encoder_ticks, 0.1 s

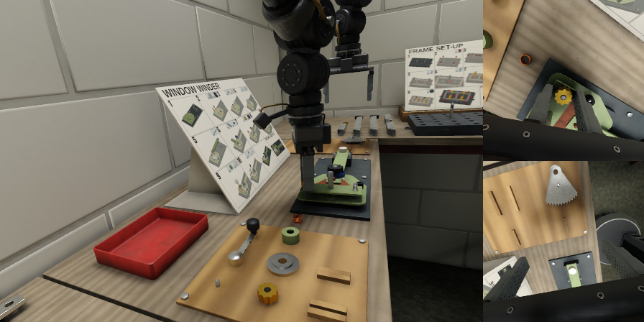R joints 122 42 -124 114 -71 16 -124, 484 -324 1033, 0 0 -100, -98 -20 0, 110. L joints 102 7 -117 109 -62 4 -140, 450 69 913, 0 1 -100, 50 -87 -1, 33. Torso joints 755. Base. Camera 236 549 1126, 59 -75 -29, -80 -59 -11
3431,2531,641,3342,1243,2234,633,110,3211,2122,713,3284,1342,2090,455,33,755,0,0,2048

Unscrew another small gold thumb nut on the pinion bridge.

3431,2531,641,3342,1243,2234,633,110,3211,2122,713,3283,1342,2090,455,0,755,0,0,2048
